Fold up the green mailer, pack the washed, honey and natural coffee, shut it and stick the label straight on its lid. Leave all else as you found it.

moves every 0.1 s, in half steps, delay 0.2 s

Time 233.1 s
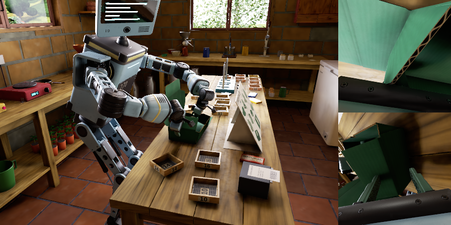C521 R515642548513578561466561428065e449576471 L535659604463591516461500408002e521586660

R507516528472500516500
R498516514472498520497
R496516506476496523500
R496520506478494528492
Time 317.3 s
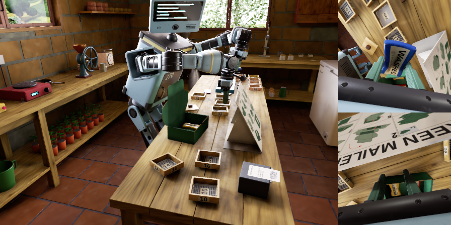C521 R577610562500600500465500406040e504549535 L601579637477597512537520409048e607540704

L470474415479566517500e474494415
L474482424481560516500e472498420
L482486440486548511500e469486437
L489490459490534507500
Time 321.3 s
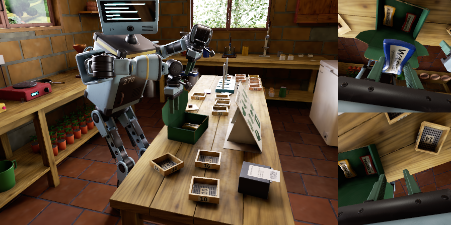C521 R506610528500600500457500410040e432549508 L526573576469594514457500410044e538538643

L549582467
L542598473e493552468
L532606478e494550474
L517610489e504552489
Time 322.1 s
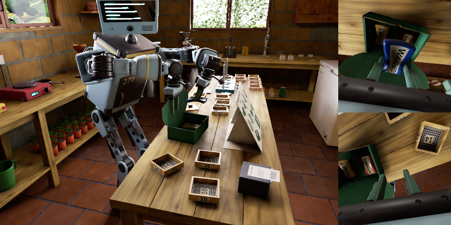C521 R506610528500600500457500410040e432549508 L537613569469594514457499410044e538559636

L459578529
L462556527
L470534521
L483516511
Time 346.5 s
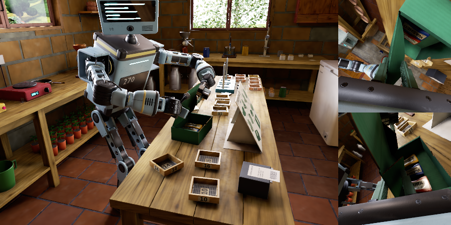C521 R517622560525544586584534458014e429578507 L533621593446544428584534458014e550579706

R496500511 L488500497
hold
R500502504500498500500 L494502496500502500500
R505504502503498505500 L499504494503502505500
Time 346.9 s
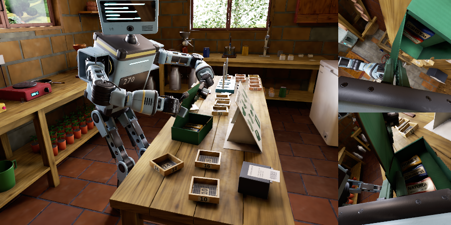C521 R516621561525544586584535457008e427577506 L532621593447544428584534459006e550578707

R511506499508498512500 L505506491506502513500
R516512497512498521500e540504518 L510510488510502522500
R522516494514498529500 L515514486514502529500e501530466
R523518493515498531500 L517518485515502531500e498542463
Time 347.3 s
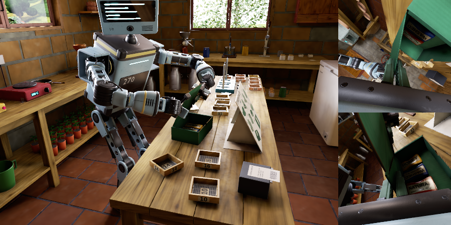C521 R518622561522542588580544459008e432578508 L534621592443542430581544461006e551580704

R522520494517498530500 L515518486515502531500e495542462
R518520496516498528500 L514520487513502527500e494538465
R516520497513498527500 L510520488510502526500e493538468
R511518499510498522500 L506516490508502521500e493532472
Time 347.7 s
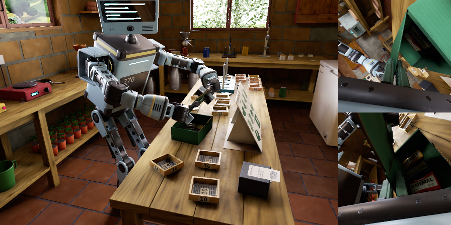C521 R522625558512536593568565466008e442581515 L538625590434536434568565467006e550588697

R508512503509498514500 L504512494504500513500e493524481
R504508505 L500508496501500506500
hold
hold
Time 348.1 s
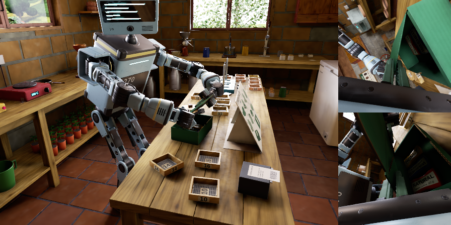C521 R524628557508532595560574470008e448584520 L540627589430532436560575471006e549592693

L502508499497502499526
L510512502497504499540e496516491
L520516515498504501539e492522497
L527512529e491520509
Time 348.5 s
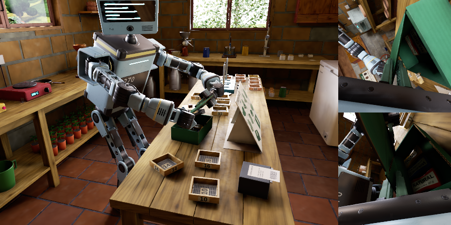C521 R524628558508531595560574470008e448584520 L541628589429532437560574470025e549594692

R498502501 L533506549
L531498565501502497500
R498502501500500500500 L513474572502508486500
L490450567503514474500
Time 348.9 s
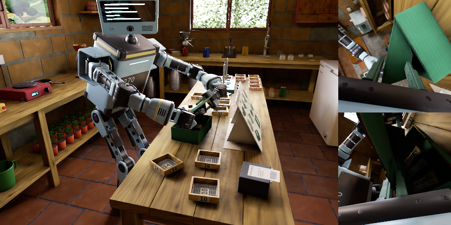C521 R524628558508531595560574470008e448584520 L547629599428532438559574469050e547595697

L478434551505514464500
L476428534507512459500
L477424518508512456500e510432529
L481422502508512456520
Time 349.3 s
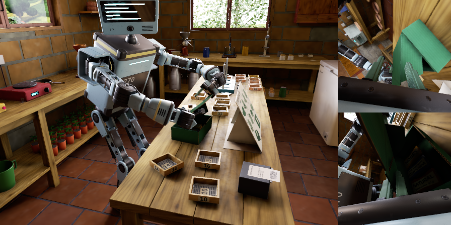C521 R524628558508531595560574470008e448584520 L544617610433551446573559465050e548584710

L492434470507510459500
L506454439507510463500
L515468417506508466500
L518480409505506469500
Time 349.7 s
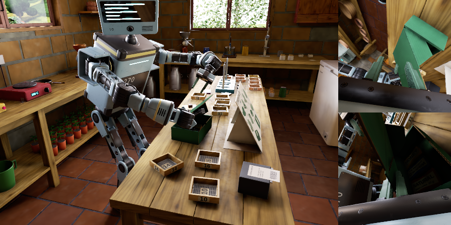C521 R524628558509531595560574470008e448585520 L542603605449572453585536462050e552573705

L507488405506506471500e511470399
L494496405504506471500e505470400
L481506407503506474500e498476403
L472514411504506476500e491482409
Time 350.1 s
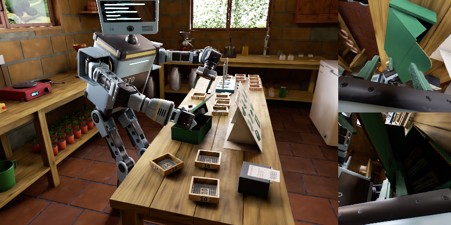C521 R524628558508531595560574470008e448584520 L543600585464583458589518458070e554567683

L471512416503504479500e488484415
L472512425502504481500e484486421
L478510442501504484500
L486506458501502488500
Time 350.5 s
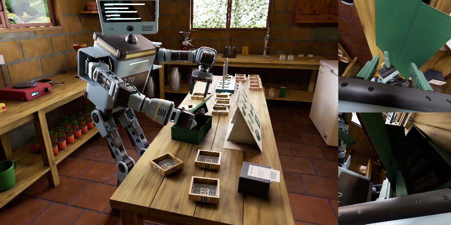C521 R524628558509531595560575470008e448585520 L537603567476589462589505455070e552564665

L492514479
L499518494499500498500
L511524495
L520528490
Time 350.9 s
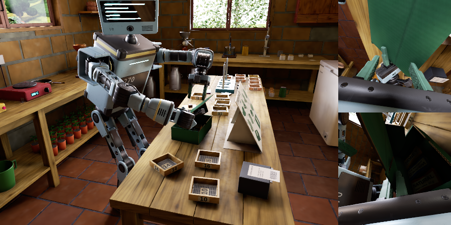C521 R524628558508531595560575470008e448585520 L535606561481591463589500454070e550564659

L520534490
L517540494
L512542497
L505546502503500501500
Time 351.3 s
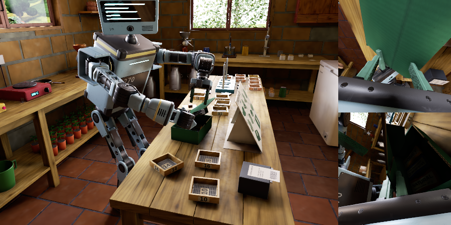C521 R524629558509532594559575470008e448585520 L539612559480590462589500454069e549568657

L496546506504502505500
L487548511505502506500e498518501
L479542512505502506500
L474536515
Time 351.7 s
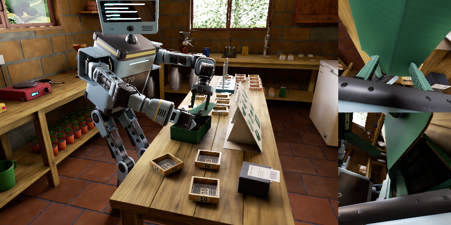C521 R524629558508532594559575470008e448585520 L539620560479590463588502453070e549572657

L475526512
L480518510
L487510506
hold
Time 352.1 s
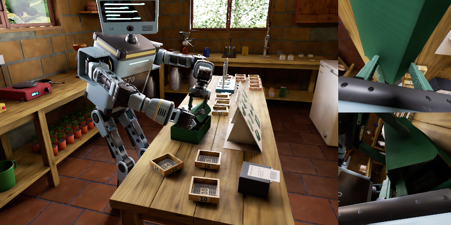C521 R524628558508532595559575470008e448584520 L535625562478591464588503453070e549574659

hold
R503504492501502497524 L495504503502502504500
R502508486501504497540
R499514471499504498540
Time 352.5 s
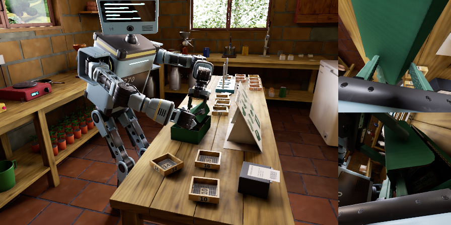C521 R524628558508531595559575471008e449585520 L535625562477591464588503452070e549574659

R492512460500502500528
R479508448500500500500
R468502440498500496500
R462490458489498487500 L498502501
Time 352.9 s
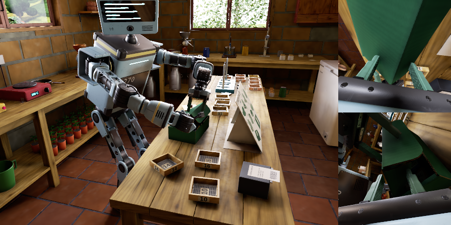C521 R522630550509531595559574469050e448586520 L534626562476591465588504452070e549574659

R461478483481494478500
R457470499475494472460
R449472500472494465460
R442478499467492460460e405450451
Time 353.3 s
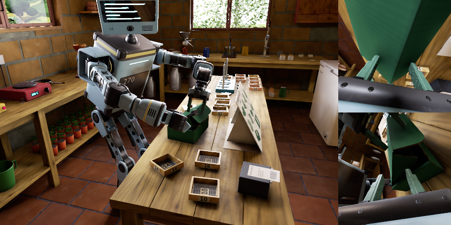C521 R514627544512541590570561463040e435580510 L534626562476591465588504452070e549574659

R443506501459490466500
R446538504455492475500
R448564503452492479500
R448574503451492482500
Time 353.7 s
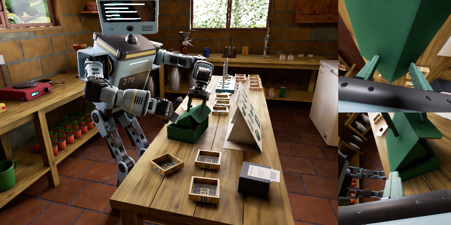C521 R502628545520561577584530455000e417571502 L534626562476591465588504452070e549574659

R451572508450492484500
R457564521455494489500
R467550552463496498500e519468502
R478540582472498507500
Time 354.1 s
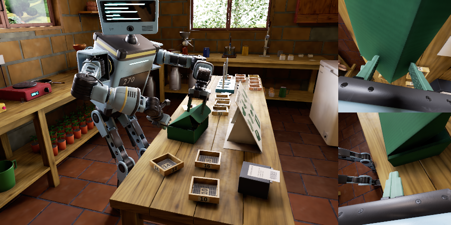C521 R491643547525582552588503454000e409568500 L534626562476591465588504452070e549574659

R498528597478502506500
R519522598482504500500
R538512597488506493500
R553506590492508488500
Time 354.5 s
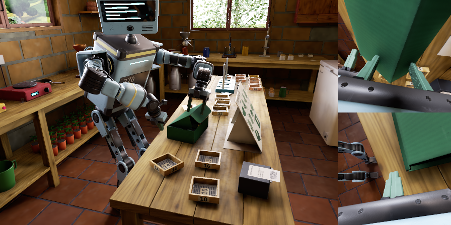C521 R490650566523590537588497453000e424562504 L534626562476591465588504452070e549574659

R568504567492510484500e576522537
R576504538491510482500
R564502509493508486500
R546500489496506491500
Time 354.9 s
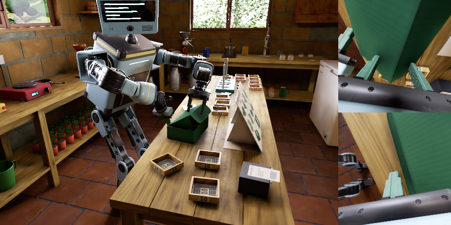C521 R503651580534589529585484449000e441566511 L534626562476591465588504452070e549574659

R533500482497506493500
R525500483497504495500
hold
hold
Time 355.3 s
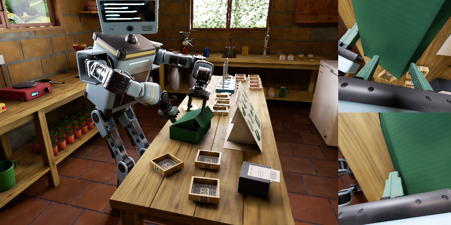C521 R510652579539588526582480447000e443568513 L534625562477591464588504452070e549574659

hold
hold
L496502502
R503500496499500498500 L497492499501498502500
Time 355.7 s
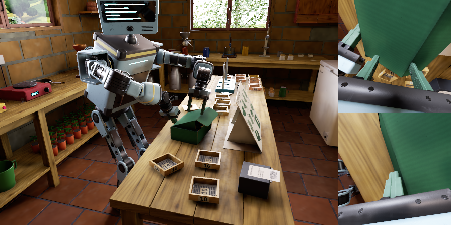C521 R510652579539588526582479447000e443568513 L535625562477591464588504452070e549574659

R501500497499498498500 L501480497500498500500
R499500498 L513468494498496496500
L524460490497494495500
L527472491
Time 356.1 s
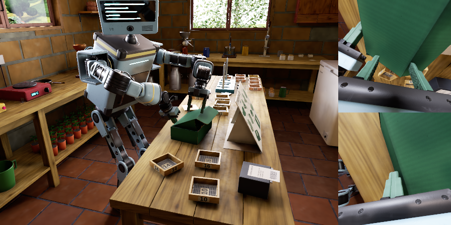C521 R510651579540588526582478448000e443568513 L535621562479591464589502454070e550572659

L522488491499498498500
L515498495
hold
L500500500
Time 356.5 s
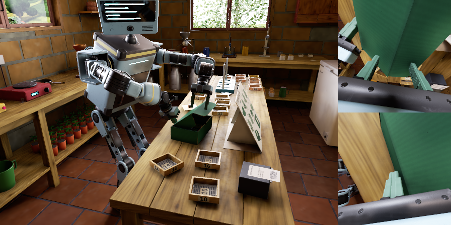C521 R510652579540588526582478448000e443568513 L540618560481591462590500456070e549570658

hold
L502500499
L509502496
L514504493
L514518493500502500500
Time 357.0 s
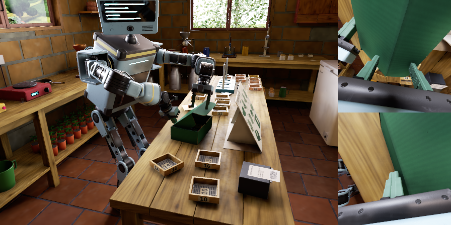C521 R510651579540588526582478448000e443568513 L541618560481591462590500456070e549570658

L509532496501502502500
L500542500503502505500e497516493
L489542505504504509500
L481536511505506511500
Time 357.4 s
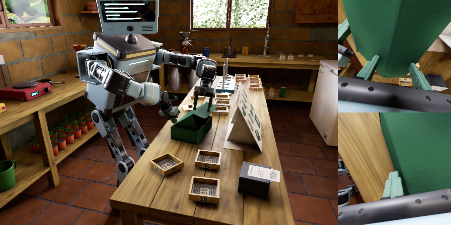C521 R510652579540588526582478448000e443568513 L543623559479591463589502454070e548573656

L474530515505506511500
L476522514505506511500
L481512511504504509500
L487506506
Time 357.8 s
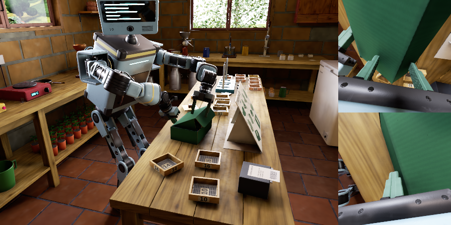C521 R510652579540588526582479448000e443568512 L539629561471590467587510451070e548577656

L491504504
hold
hold
L504496503503502501523
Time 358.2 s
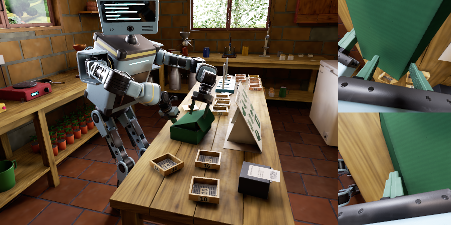C521 R510652579539588527583479448000e443568512 L538630562470590468586511451070e548577656

L513490505504502503540
L527482505502502504500
L537480502502502504500
L541484502503502505500
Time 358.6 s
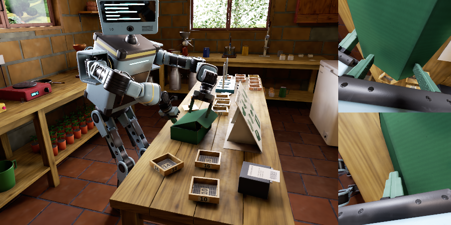C521 R510651579540588526582478448000e443568513 L540628562468590469585513449106e548576656

L540488500503504507500
L530496499503504507500
L518500496503504507500
hold
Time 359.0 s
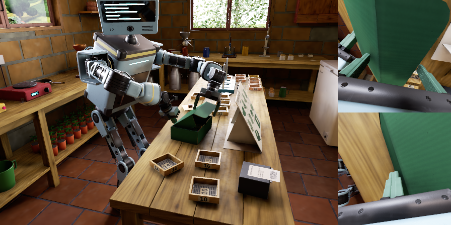C521 R510651579540588526582478448000e443568513 L548625562463589472583518448110e546575652

hold
hold
L480512510498496492500
L461522517495494489500e521504552
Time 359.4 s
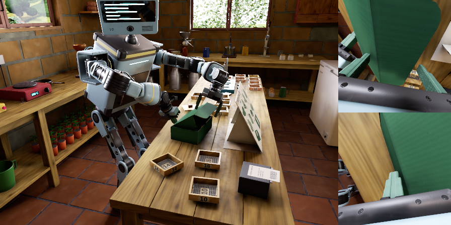C521 R510651579540588526582478448000e443568513 L549625562461588473582520447110e545576650

L464522517499498498500e512508534
L477518513504504509500e500512504
L481524511506506513500
L481528511504506509500
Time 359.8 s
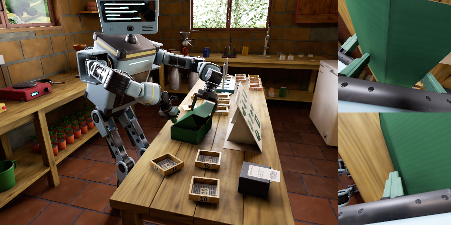C521 R510652579540588526582478448000e443568513 L543628565462588472583519448110e548577656

L477530513
L476532514502504499495
L476534514
L478538510498502492490
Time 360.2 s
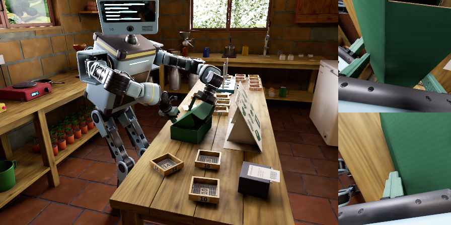C521 R510652579540588527583479448000e443568513 L538631568455586476580527447107e547580656

L486528507495502489500
L488532503495502489490
L499528498497502493490
L512518492497504499490
